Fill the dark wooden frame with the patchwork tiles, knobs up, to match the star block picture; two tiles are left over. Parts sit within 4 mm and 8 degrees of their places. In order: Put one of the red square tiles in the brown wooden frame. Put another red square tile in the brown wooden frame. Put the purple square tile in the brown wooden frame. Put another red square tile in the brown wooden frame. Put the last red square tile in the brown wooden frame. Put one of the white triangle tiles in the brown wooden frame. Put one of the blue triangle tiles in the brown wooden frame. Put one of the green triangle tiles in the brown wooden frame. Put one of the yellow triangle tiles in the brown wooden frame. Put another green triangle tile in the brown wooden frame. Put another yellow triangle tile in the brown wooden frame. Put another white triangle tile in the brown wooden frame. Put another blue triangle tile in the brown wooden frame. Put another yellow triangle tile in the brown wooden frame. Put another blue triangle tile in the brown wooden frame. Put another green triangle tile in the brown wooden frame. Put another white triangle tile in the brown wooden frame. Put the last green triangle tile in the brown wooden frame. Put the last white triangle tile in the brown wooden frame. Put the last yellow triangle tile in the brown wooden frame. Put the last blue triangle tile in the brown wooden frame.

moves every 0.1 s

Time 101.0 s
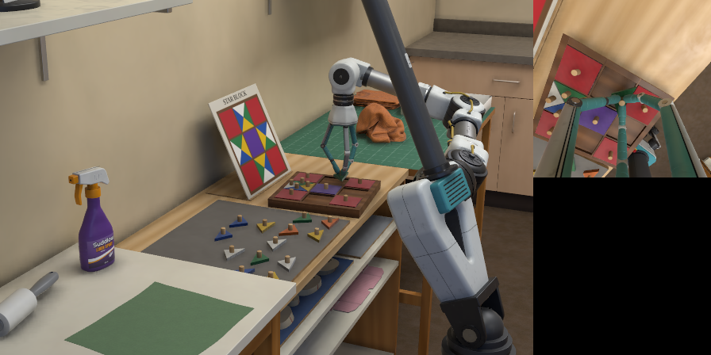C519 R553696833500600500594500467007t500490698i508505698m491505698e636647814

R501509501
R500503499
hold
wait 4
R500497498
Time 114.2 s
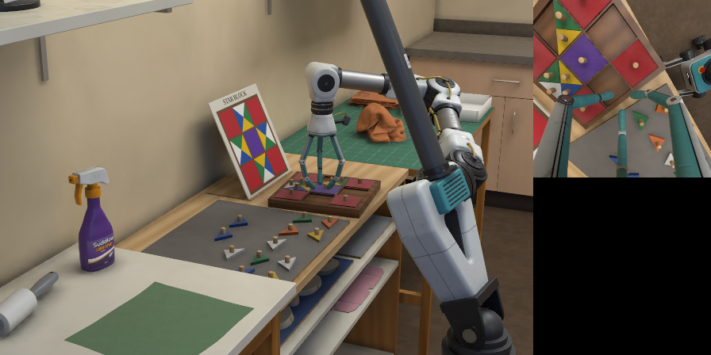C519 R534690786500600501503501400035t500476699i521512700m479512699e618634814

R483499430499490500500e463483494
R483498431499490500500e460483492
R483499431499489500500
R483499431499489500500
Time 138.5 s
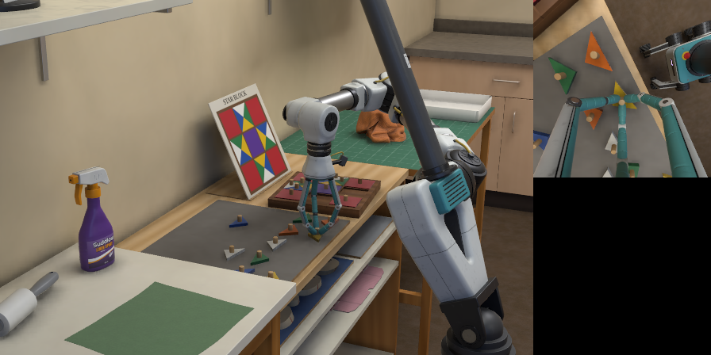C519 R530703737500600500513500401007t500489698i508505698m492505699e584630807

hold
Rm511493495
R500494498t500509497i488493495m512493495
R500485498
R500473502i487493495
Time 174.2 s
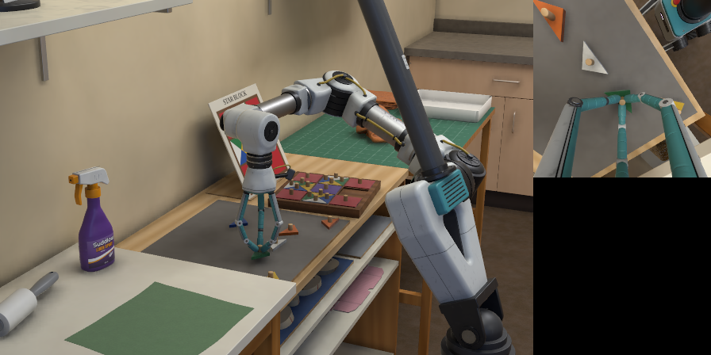C519 R494700701500600500495500400007t500490699i509505699m492505698e545622775

R518468531501495500500
R525478542500491500500
R529489549500484500500
R531495552500480500500e540513543
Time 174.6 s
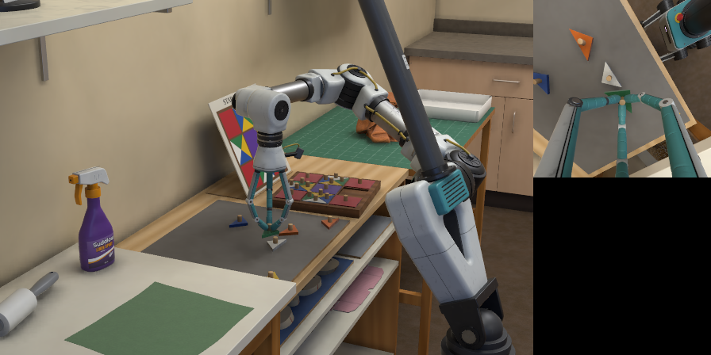C519 R501690714499600500503500400007t500490699i508505699m492505698e555620785

R531498552501476499500e542514541
R531498552501475499500e544516539
R531499552501475499500e547518538
R531499552500475499500
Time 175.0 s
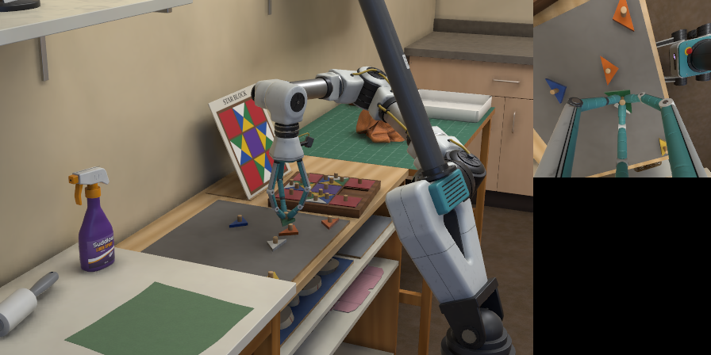C519 R511689732499600500530500405007t500490699i508505699m492505698e570625798

R532499551501475499500
R532499551501475499500
R533499551501475500500
R533499551501475500500
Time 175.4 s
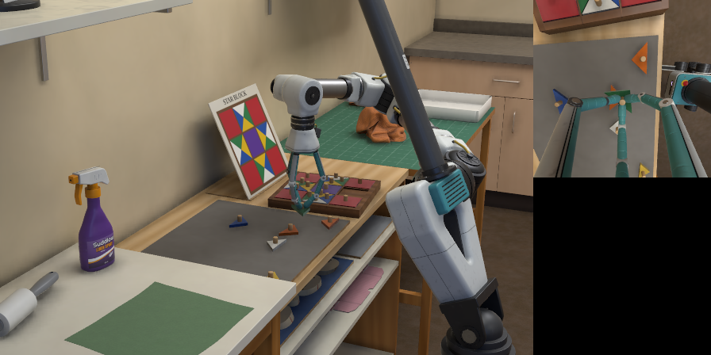C519 R521689749500600500556500417007t500490699i508505699m492505698e586631808

R533499551500475500500e556522520
R533499551501475499500e556519516
R534498551501475499500
R534499551501475499500
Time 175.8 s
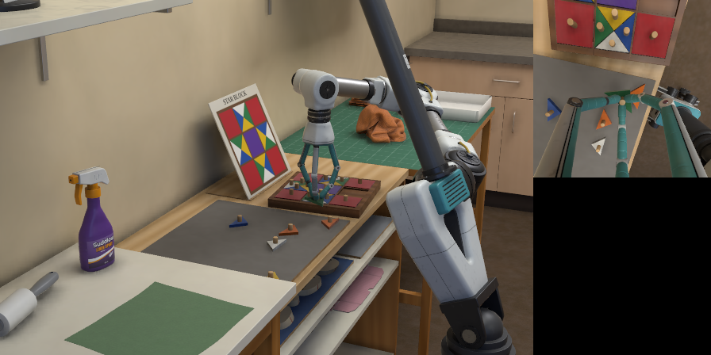C519 R532689766499600500577500436007t500490699i508505699m492505698e604638814

R534499551500475500500
R535499550500475500500
R535499550501475500500
R536499550501475499500e548517498
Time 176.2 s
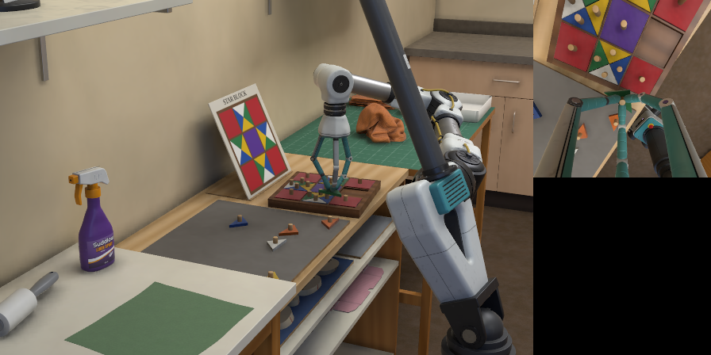C519 R544689784499600499592500460007t500490699i508505699m492505698e622645816

R535501550501478500500e548514495
R534504548501482500500
R528511539501489500500
R521518528
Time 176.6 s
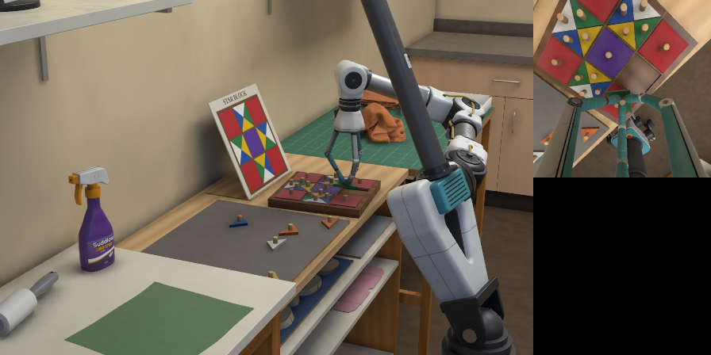C519 R553690798499600499598501480007t500490699i508505699m492505698e637650814

R512520515
R505516506
R502509501
Rt500511496i484490493
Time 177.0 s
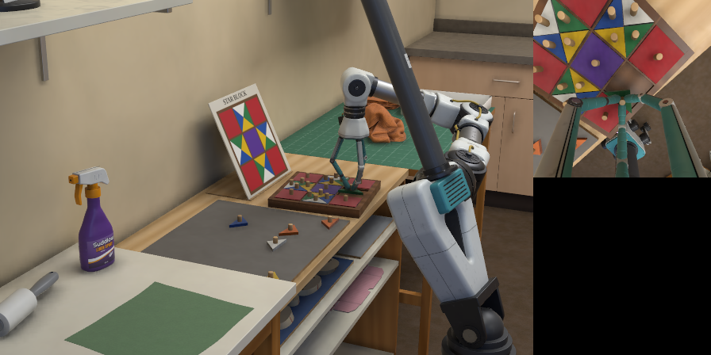C519 R558697804500600500598500483007t500490699i508505699m492505698e641653813

R500500498
hold
hold
R499499498500498499500
R498500499500497499500
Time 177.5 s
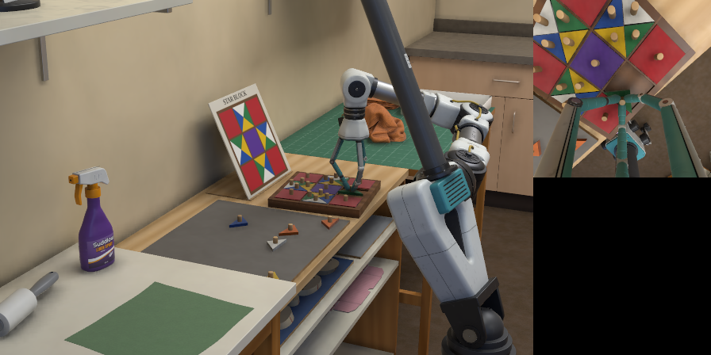C519 R558697804500600500599500483007t500490699i509505699m492504698e641653813

R498503499
R499506499
R500506497
R500504496
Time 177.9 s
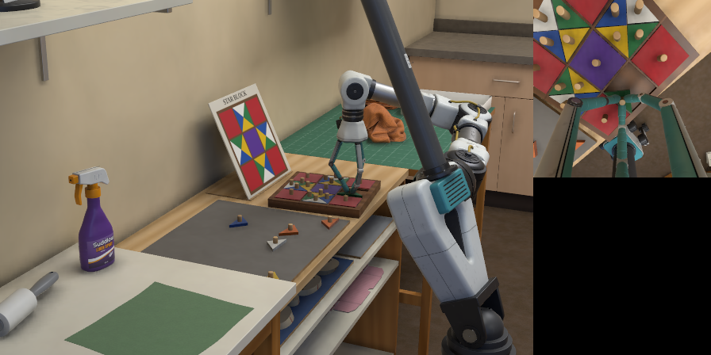C519 R557699804501600500599499485007t500490699i509505699m492504698e641653814

R499502496
R500501497
hold
R500500498
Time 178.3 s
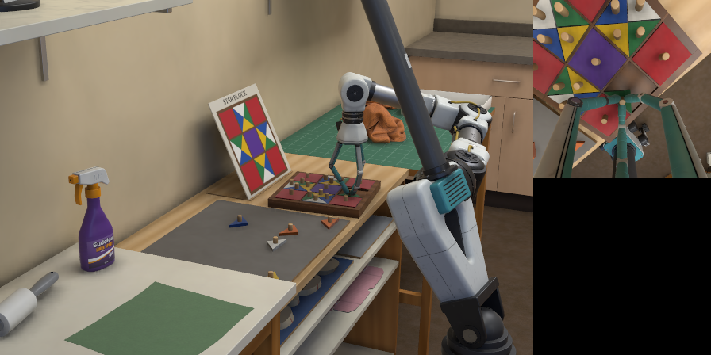C519 R557700803501600500599499485007t500490699i509505699m492504698e641653814

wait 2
Rt500506498i491495496m508496497
Rt500499500i500500501m501500500
Ri501500500m499500500
R500499498t500498500i501501500m498501500
Rt500498500i501501499m498501500
R500496499t500497500i502501500m498501500
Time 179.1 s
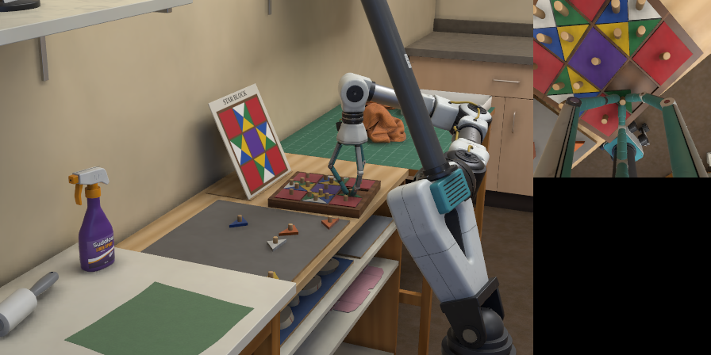C519 R557700803501600500599499485012t500488699i511507699m490505699e641653814

R500488499t500492500i508504500m492505500
R499480497t500490500i509505500m490506500
R492473486t500491500
R483472472m495503501
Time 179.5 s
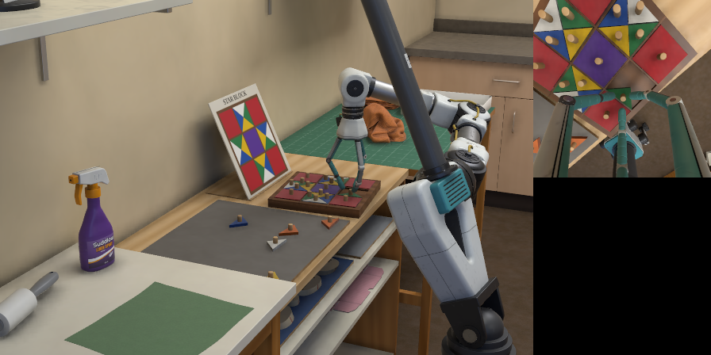C519 R556696802501600500599499485032t500477699i520512699m481511699e639652814

R472478457501501500500i501500501e462482506
R465486446500502500500
R462493441500503500500
R461496438500503500500
